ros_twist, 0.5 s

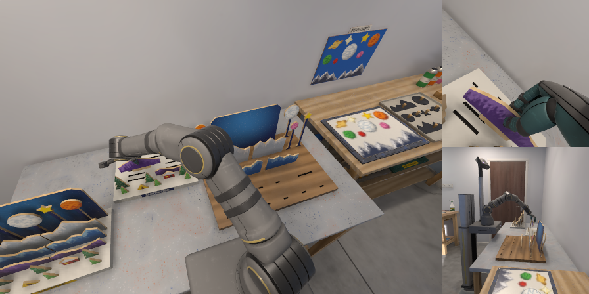R 565 298 135, 0 0 -100, 100 -4 0, 2, tips 13 32 104, 18 46 105, 3 47 105. Base. Head -18 49. Camera 14 135 760, 62 -20 -75, -31 -95 0

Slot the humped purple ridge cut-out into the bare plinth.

twist: {linear: {x: -0.004, y: 0.059, z: -0.067}, angular: {x: 0.00, y: 0.00, z: 0.00}}
gripper: {position: 0.000}
thumb: {thumb_x: 0.000, thumb_y: 0.000, thumb_z: 0.000}
index: {index_x: 0.000, index_y: 0.000, index_z: 0.000}
middle: {middle_x: 0.000, middle_y: 0.000, middle_z: 0.000}
cmd_vel: {linear: {x: 0.000, y: 0.000}, angular: {z: 0.000}}
head: {pan: 0.00, tilt: 0.00}
